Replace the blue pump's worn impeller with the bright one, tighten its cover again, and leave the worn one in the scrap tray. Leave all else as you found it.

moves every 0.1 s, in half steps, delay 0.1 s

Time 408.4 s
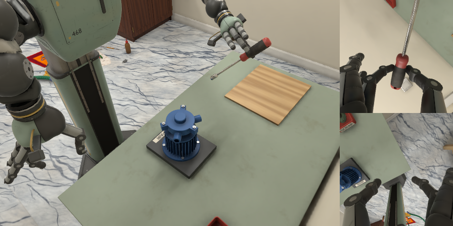C547 R433616328500600500409500459069t500456645i523603629m500543646r477600632e361531340 L563619428540529413549573547021t500528644i523422645m500490646r477423645e516581563

L611560543528452537500
Re503500501 L606564539527454538500e555482438
L601566535527456535500
L596564531525456531500
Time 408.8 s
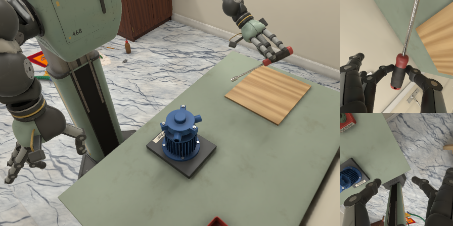C547 R433616328500600500409500459069t500456645i523603629m500543646r477600632e361531341 L591635439555561442503568574021t500528644i523422645m500490646r477423645e526578551

L582570528525460531500
L573570524524462530500
L563568521523464528500
L555564515520466528500
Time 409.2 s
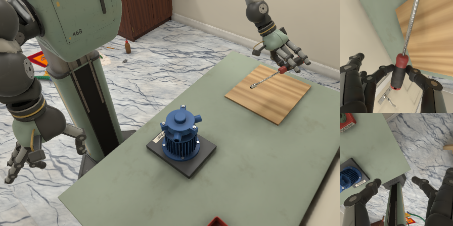C547 R433616328500600500409500459069t500456645i523603629m500543646r477600632e361531341 L606650444552579467470553579021t500528644i523422645m500490646r477423645e537575531

L545560511518468524500e536496382
L537558509519470521500e527506380
L528552506517472520500e516516385
L518548505516476521500
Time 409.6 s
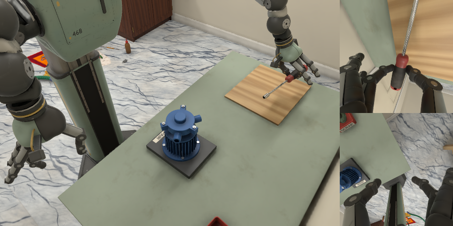C547 R433616328500600500409500459069t500456645i523603629m500543646r477600632e361531341 L617665448540591493441532574021t500528644i523422645m500490646r477423645e542577507

L514538503514480517500
L506532501509486511500
L501528502
L499520503500498500500
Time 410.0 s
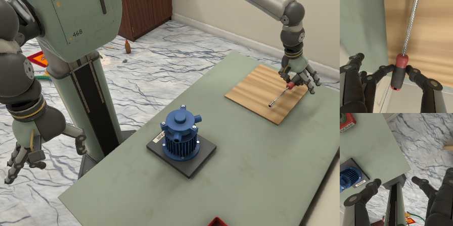C547 R433616327500600500409500459069t500456645i523603629m500543646r477600632e360531341 L618673448531595503431521569021t500528644i523422645m500490646r477423645e542582492

L498512504
L497510502
L498512501
L497512499
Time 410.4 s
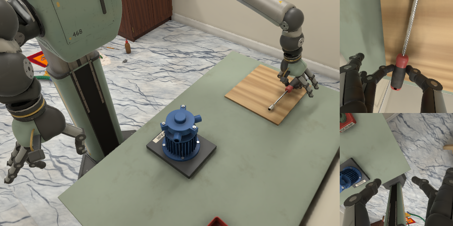C547 R433616328500600500409500459069t500456645i523603629m500543646r477600632e360531341 L619677448532595503430521569021t500528644i523422645m500490646r477423645e542584491

L497514499
L498512501
L497510502
L497508502
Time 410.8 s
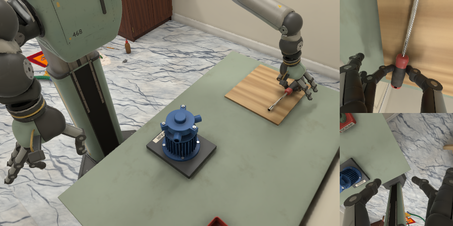C547 R433616327500600500409500459069t500456645i523603629m500543646r477600632e360531341 L619680448532595503431521569021t500528644i523422645m500490646r477423645e542586490

L497506502m500545465
L498504501
hold
hold
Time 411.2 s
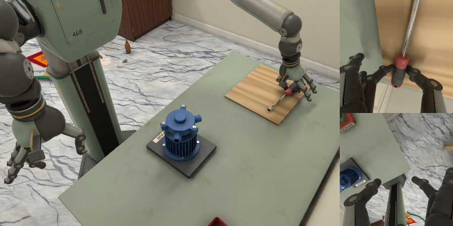C547 R433616328500600500409500459069t500456645i523603629m500543646r477600632e360531341 L619681448531595503430521569021t500528644i523422645m500490646r477423645e542586489

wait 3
R499498503
hold
R501498502
hold
hold
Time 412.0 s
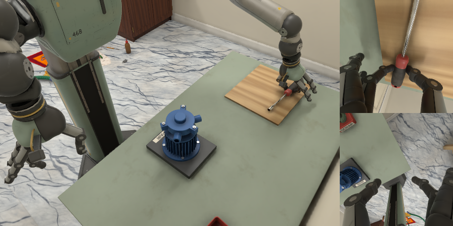C547 R433616328500600500409500459069t500456645i523603629m500543646r477600632e361531341 L619681448531595503430521569021t500528644i523422645m500490646r477423645e542586489

Lt500474491m500537476
Lt500491498m500514494
Lt500501500m500501500
L497502502m500499500
Lt500501500
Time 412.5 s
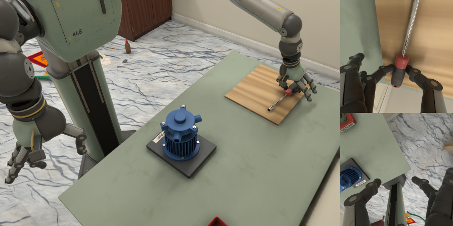C547 R433616328500600500409500459069t500456645i523603629m500543646r477600632e361531341 L619681448531595503430521569024t500529644i523422645m500487647r477423645e542586489

L497502502t500501500m500501499
Lt500504500m500500499
Lt500509501i500492496m500493499r500492496
Lt500515501i500484491m500485499r500484491
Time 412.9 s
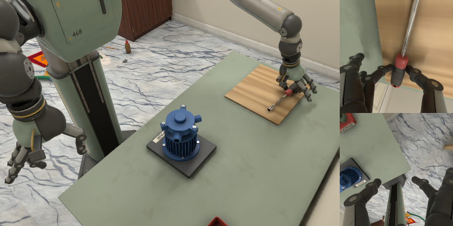C547 R433616328500600500409500459069t500456645i523603629m500543646r477600632e361531341 L619681448532595503431521569028t500530644i523421645m500484647r477421645e542586489

Lt500517501i500483490m500482499r500481488
Lt500517501i500484490m500488500r500485490
Lt500515500i500490493m500495500r500490492
Lt500513500i500493494r500493495
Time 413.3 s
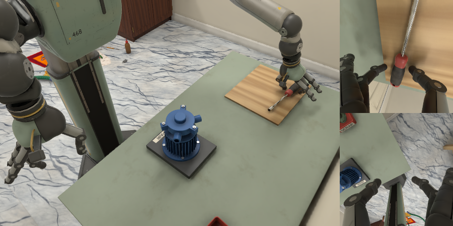C547 R433616327500600500409500459069t500456645i523603629m500543646r477600632e361531341 L619681447532595503431521569053t500540644i523401633m500469646r477402633e542586489

Lt500512500
Li500498498
Lt500509501
Li500499499
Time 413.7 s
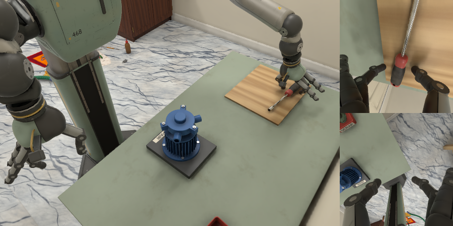C547 R433616327500600500409500459069t500456645i523603629m500543646r477600632e361531341 L619681447531595503431521569057t500544644i523398629m500469646r477398630e542586489

Lt500507501
hold
Lt500506501
Lt500506501
Lt500505501
hold
Lt500505501
Lt500505501
hold
Lt500504500
R499498503
hold
Lt500504500
hold
Lt500503500
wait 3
Lt500503501
hold
hold
Lt500503501
hold
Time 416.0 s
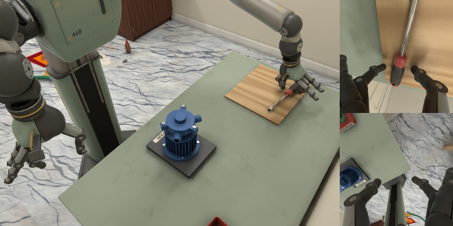C547 R433616328500600500409500459069t500456645i523603629m500543646r477600632e361531341 L618681448531595503430520569055t500542645i523398629m500469646r477398630e542586489

Lt500502501
hold
hold
hold
hold
Lt500502500
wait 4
Lt500502500
hold
hold
L492488503t500509500m500493500
L485466503t500511500
L479446501499500498500t500507500
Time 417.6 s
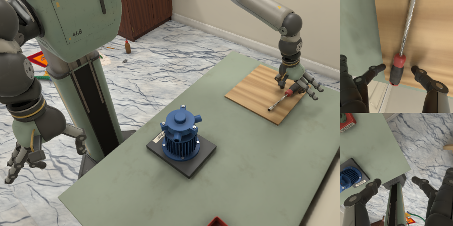C547 R434616327500600500409500459069t500456645i523603629m500543646r477600632e361531341 L617676448532595503431521569067t500549645i523398629m500464646r477398630e542584492

L469440503501504502500t500501500
Re506498498 L447442506503512505500t500497500e502458539
L424450511506522510500t500496500
L405458516507530515500t500496500
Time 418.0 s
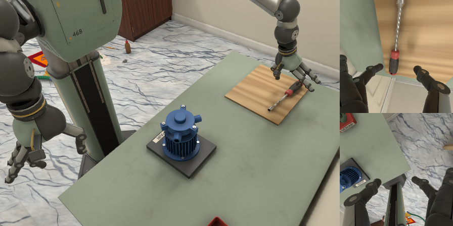C547 R433616328500600500409500459069t500456645i523603629m500543646r477600632e361531341 L607666449529596503437517576068t500548645i523398629m500462646r477398630e543575503

L398466518508536516500t500496500
L394466520507538519500t500496500e492474550
L394466520507538519500t500496500e489462543
L394466520506538517500t500496500e487456539
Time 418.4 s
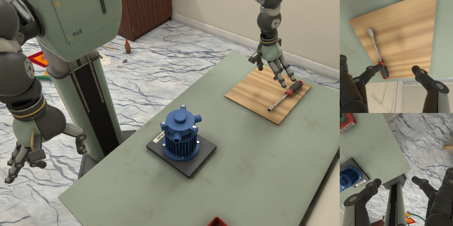C547 R433616328500600500409500459069t500456645i523603629m500543646r477600632e361531341 L585658453519598501459507591064t500544645i523398629m500462646r477398630e541569516

L391466520506540517500t500496500e485456536
L391464520505540518500e484460534
L394466520502538518500e485478536
L405470518501536516500e487486532
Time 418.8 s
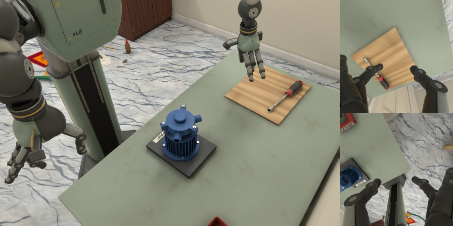C547 R433616328500600500409500459069t500456645i523603629m500543646r477600632e361531341 L562651457508600500487501599061t500541645i523398629m500462646r477398630e537561526

L418474517501530513500e488480522
L438480511500522512500e491484513
L458486508501516509500e495492508
L479492504
